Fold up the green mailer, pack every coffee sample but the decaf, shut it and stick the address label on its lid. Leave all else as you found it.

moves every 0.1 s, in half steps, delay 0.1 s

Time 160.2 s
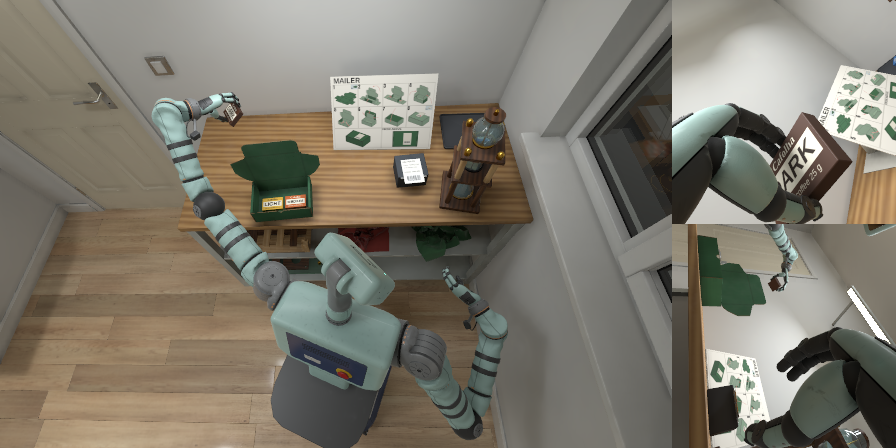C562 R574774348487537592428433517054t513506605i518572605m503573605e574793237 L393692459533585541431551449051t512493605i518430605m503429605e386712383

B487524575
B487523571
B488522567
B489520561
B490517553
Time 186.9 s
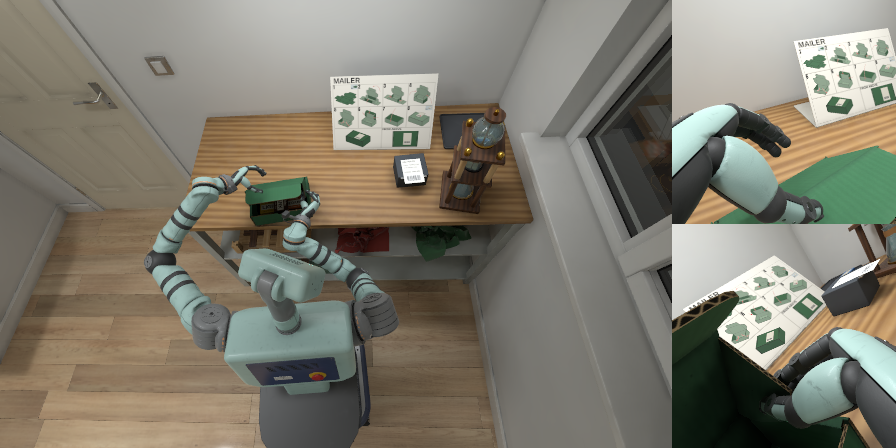C562 R453763426467516593594500534004t514530605i518542605m503550604e499798349 L420734421565576502489512401055t513494605i518427605m504427605e342741353

L503498497500500500500
L501498498
Ri499495498 L502502499
Rt499510498i499492497m500499500 L502512492500494500500e497516497
Rt499513496i499490496m500497499 L498524485498488499500e492518492
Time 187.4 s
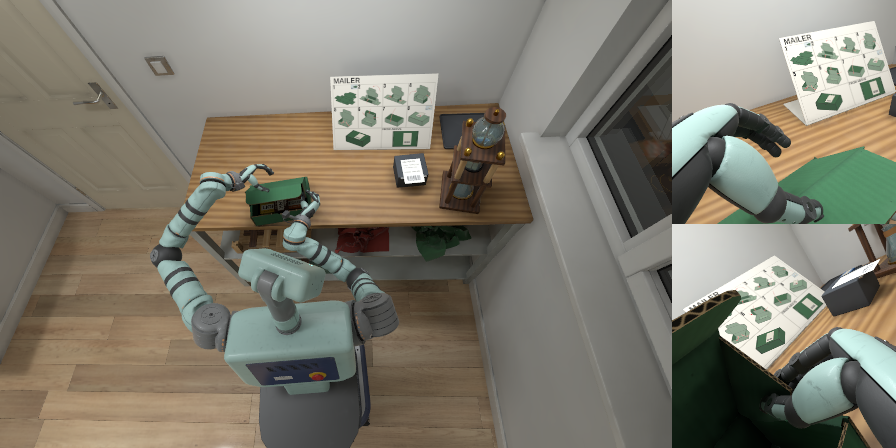C562 R453763426467516593594500534003t514530605i518542605m503550604e499798349 L424735421564577500487511401055t513494605i518427605m504427605e344740355

L498530483498488499500
Rt499510497i499493497m500499500 L500530485498490499500
R501498498t500503499i500497499m500501500 L502532492500494500500
Rt500499500i500501500m500503501 L503534497504498501500
R498498499t501498500m500503501 L502530499512500501500
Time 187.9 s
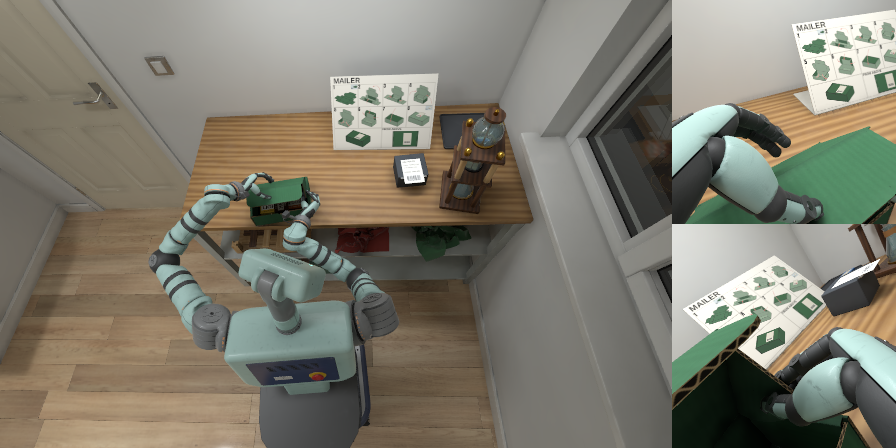C562 R453763426467516593594500534002t513531605i517542605m503548604e499798349 L423743418564577505496510401054t513494605i518427605m504427605e341745351

R498496493t501498500i500502500m500504501 L502524501519502499500
R507496467500496500500t501497500i500502499m500504500 L502514501515500500500
R517496446497492497500t500494500i500507499m500506500 Lt497498500
R517496459495488496500t499495500i500511499 L502498499502500501500t497497500
R514498485493484494500i500509501m500502501e532504503 Lt496496499
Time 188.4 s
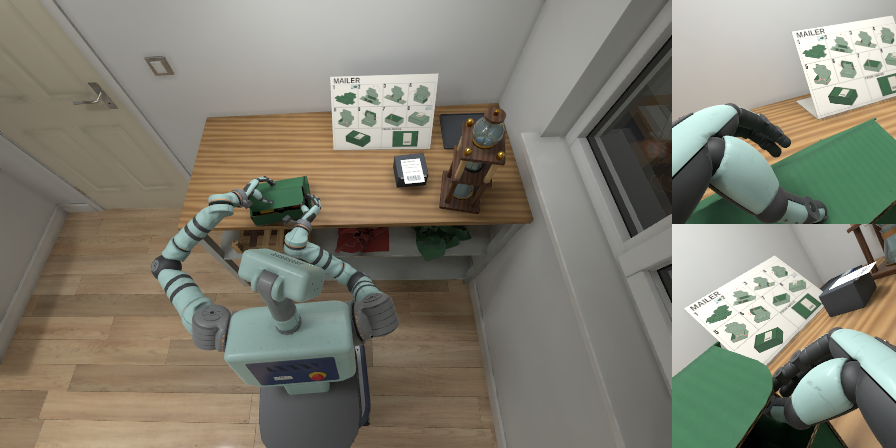C562 R454763419464517592593500536010t514527605i518546605m503553604e500801346 L423748419564576513496520402057t515497605i518427605m504427605e340751349

R514498502488476491500i500505501m500499501e546496515
R517498507484468489500t499500500
R519496507485462488500 L502498501t496497500
R518496509483460487500
R517496513483460487500e560478525
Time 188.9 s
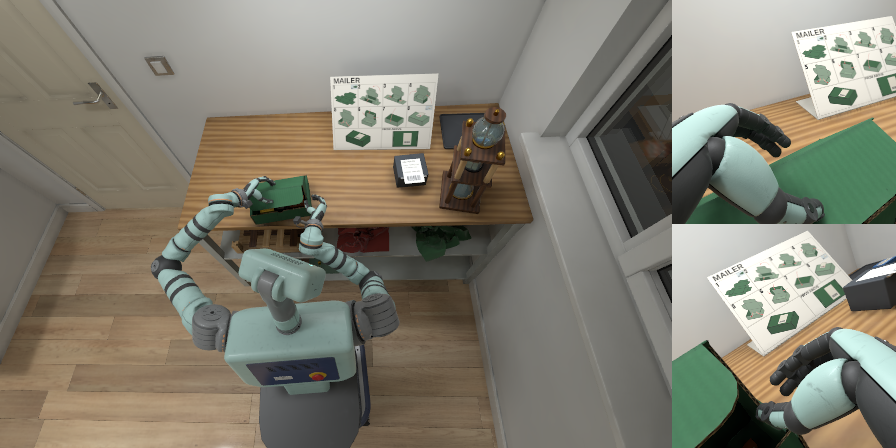C562 R457763419445531577581497559018t513524605i518555605m503554606e512800348 L423748419564576513496520402055t514494604i518427605m504427605e340751349

R514496516483460487500e562470529
R513498520485464488500e552468529
R507500527488472491500e540468528 Lt496497500
R497502551493482494500
R487504571497492497500
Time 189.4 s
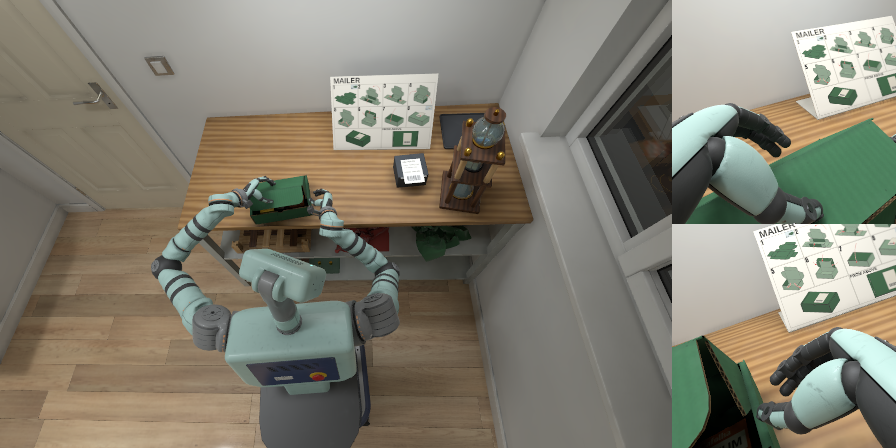C562 R460764423427548549556500583018t513524605i518555605m503554606e526793355 L423748419564576513496520402055t513494604i518427605m504427605e340751349

R485510556
R488518530
R494520509
R498520499
R501514498 Lt498498500
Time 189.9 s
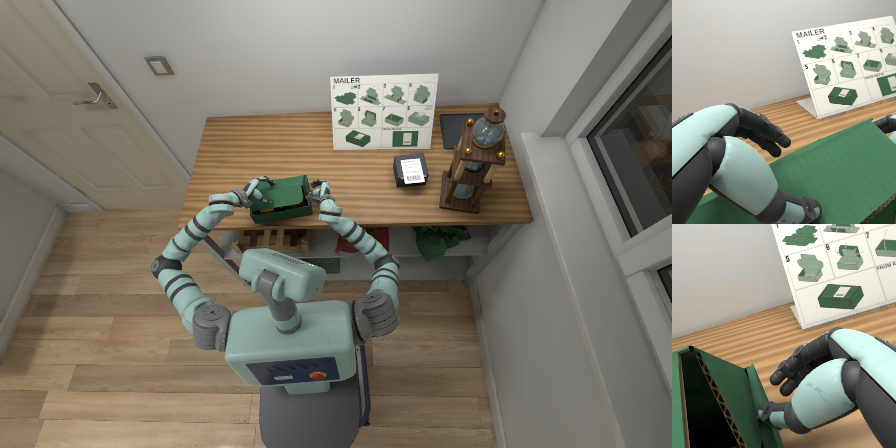C562 R456768435426550546553500585018t514524605i518555605m503554606e526789359 L423748419564576513496520402054t512493604i518427605m504427605e340751349

Lt498499501
Rt493499500
Rt492499499
Rt491499499 Lt499499500
Rt490499499 L501502502502500501500
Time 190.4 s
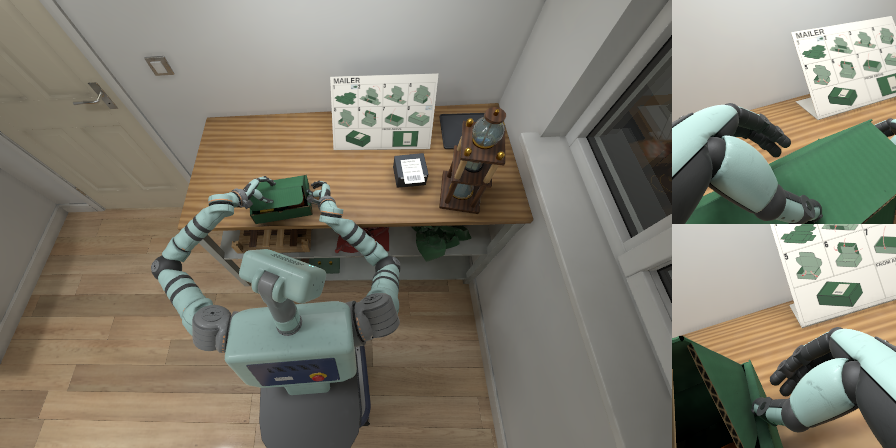C562 R457769435426549546553500585018t518524605i518555605m503554606e526790358 L423748419564576513496520402054t512494605i518427605m504427605e340751349

Rt489499500 L500510508506500500500
Rt488500500 L499518512509500498500t499498499
Rt487500500 L498522516511500499500
Rt486499499 L500524516510500501500t498496499
Rt485499499 L500524515508500500500t497494500
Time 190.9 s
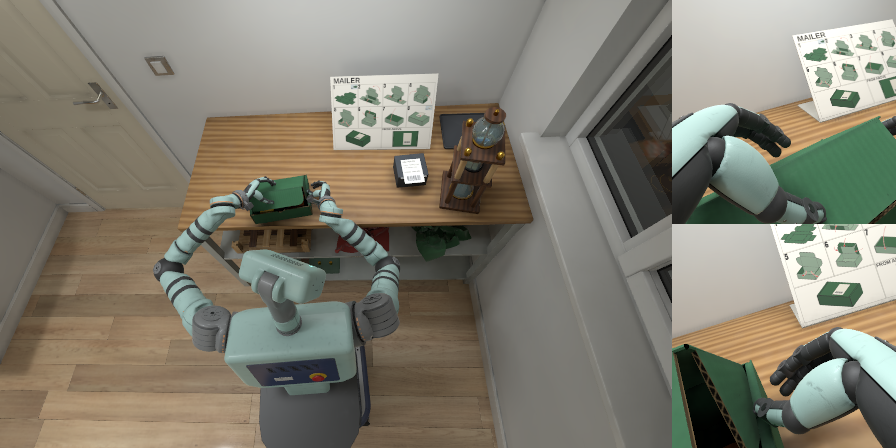C562 R456769435426549546553501585017t517525604i518555605m503554606e526790358 L422752421565575517496525403057t514497604i518427605m504427605e340755348

L501524513
Rt484499499 L500524508504500499500t496493500
L501522504508500500500
Rt483498499 L502522499513500499500t495493500
Rt483498498 L504524493517500498500t495493500
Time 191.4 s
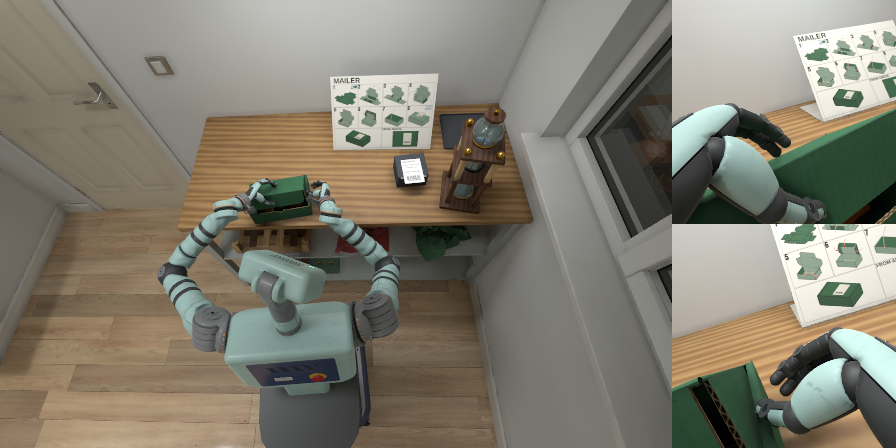C562 R456769435426549546553501585017t516525604i518555605m503554606e526790358 L422758423565573521496530405056t514496604i518427605m504427605e341760346

Rt482498498 L503522488517502498500
Rt481498498 L501518488515502498500
Rt481498498 L502510492t496495500
Rt480498498 Lm499503500
hold
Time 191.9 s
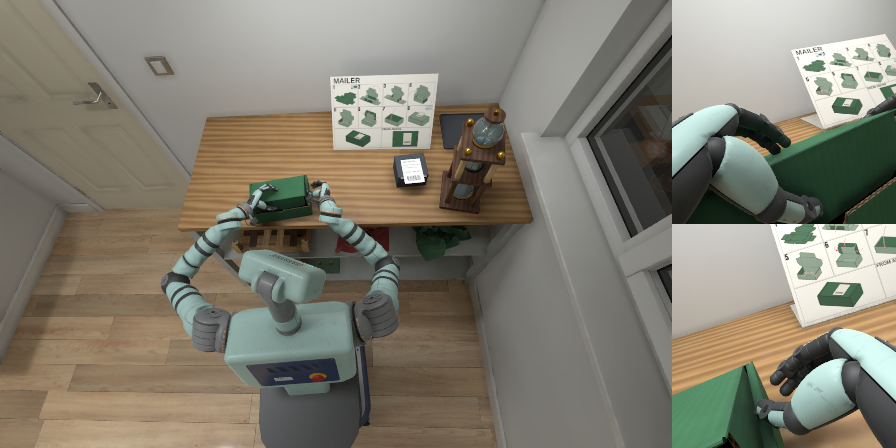C562 R456768435426549546553501585017t515525604i518555605m503554606e526790358 L422763420566569529496542409055t513493604i518427605m504424605e340769341

Rt480498498 Lt496496500m499505500
Rt479498497 L502500501t496499500i500498500m500503500
L502502499t496500500
Rt479498497 L501506496t496502500i500496500m500501500
Rt478498497 L502506494t496502500m500501500
L502504494t497503500i500496500m500499500
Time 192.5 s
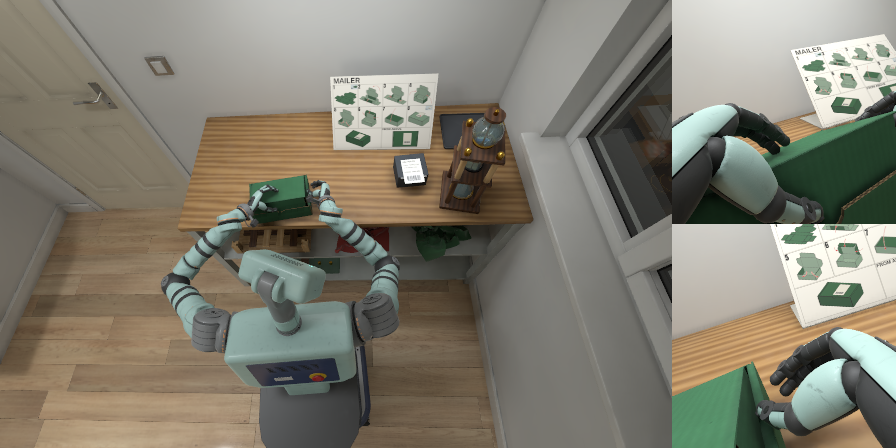C562 R456768435426549546553501585017t515525604i518555605m503554606e526790358 L423764420566569529496542409060t512496605i518424605m503423605e340769341

Rt478498497 L502504494t497504499i500497500m500499500
L502506494t498507499i500496500m500498500
Rt478497497 L502508492t498509499i500497500m500498500
L504508493t497512499
L504510493t497516498i500497500m499498500
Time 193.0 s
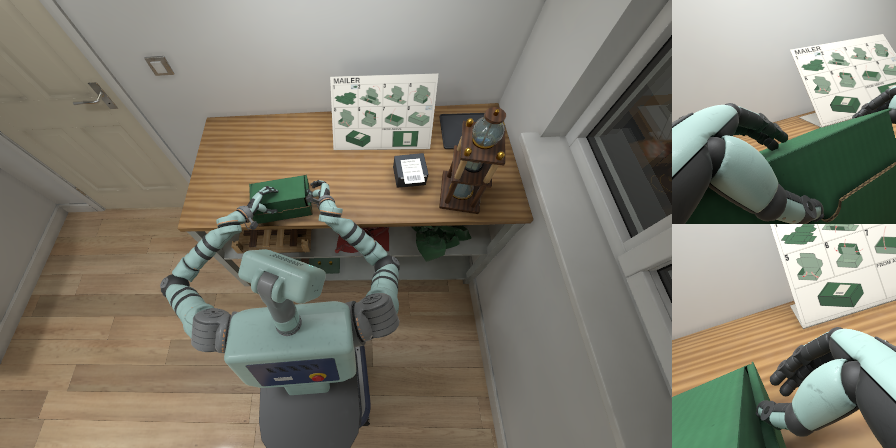C562 R456768435426549546553501585017t514525604i518555605m503554606e525790358 L422764418566569529496542409063t513494605i518419605m504417605e340770339

L506514493t496519497
Rt479496498 L506524493t495521496
L506526493t501503499
L505528495t503495501m499503501
Rt479495498 L505528497t503493502m499504501
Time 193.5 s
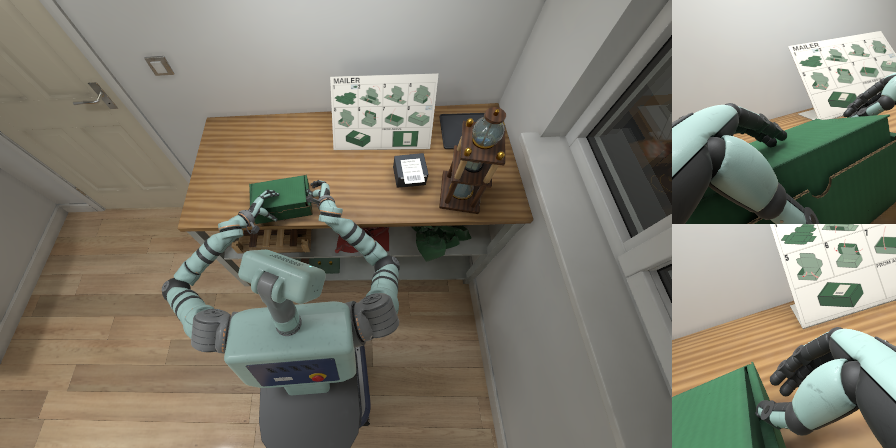C562 R456768435426549546553501585017t514525604i518555605m503554606e525790358 L423769416566569529496543410081t510511603i518416605m504413605e340773337

L504526499
Rt480495498 L502524499m499505501
Lm499506501
Rt481494498 L506510502
Lm497510502
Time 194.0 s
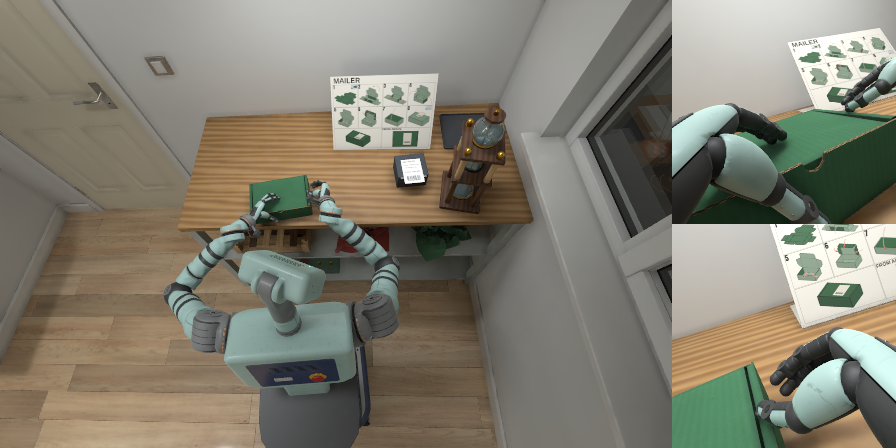C562 R456768435426549546553501585017t514525605i518555605m503554606e526790358 L422773415566568530496544410080t513506604i518416605m506411604e340777334

Lm496511502
R502506501t481493498 L504500501m496512502
R502490501e502490509 L502474499m496513502
R513474497t482490498i500503500m500503500 L499444496m496514501
R553466489502500494500t486491498 L492424483m499505500
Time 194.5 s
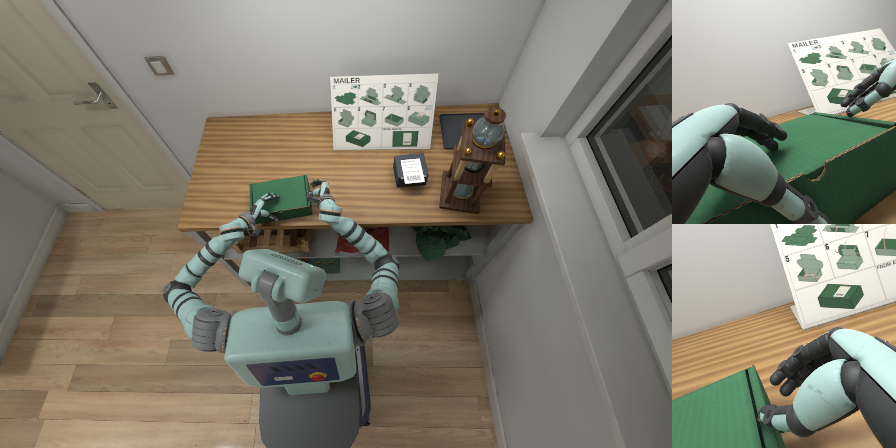C562 R456766436426549546553501585021t508521605i518555605m503554606e525789359 L422770416566569529496543410075t513506604i518416605m502421606e340775335

R590466483505502489500t494494498m500503500 L485428477498504506500t500498500i500504500m501502499
R605478479513504476500t509502501e583486475 L485454494496512522500t500493500i500509500m502505499
R607492481520504466500t514505502e594482468 L484478512492518537500t500490500i500511500m502510500
R609502486522504458500t513506502e595482457 L482488522488520542500t500489500i500511500m501512500
R609506486522506456500e591480448 L482490522488520544500t500490500i500511500m500511500
